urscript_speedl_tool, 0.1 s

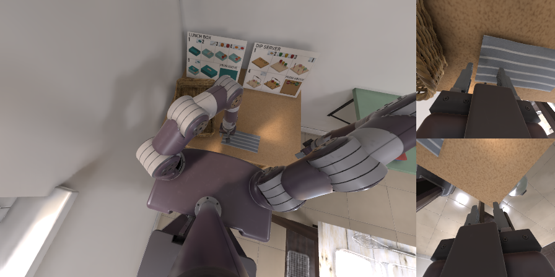R 502 730 195, 1 100 1, 86 -1 51, 34. L 119 861 357, 2 100 -1, 97 -2 -26, 56. Base. Camera 1693, 0 93 36, 100 0 0

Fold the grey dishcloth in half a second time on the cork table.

speedl(in_tool([0.000, 0.000, 0.000, 0.00, 0.00, 0.00]), a=5) # right
rq_move(162) # right
speedl(in_tool([0.008, 0.008, 0.061, -0.02, 0.03, 0.03]), a=5) # left
rq_move(102) # left
set_base([0.000, 0.000, 0.00])
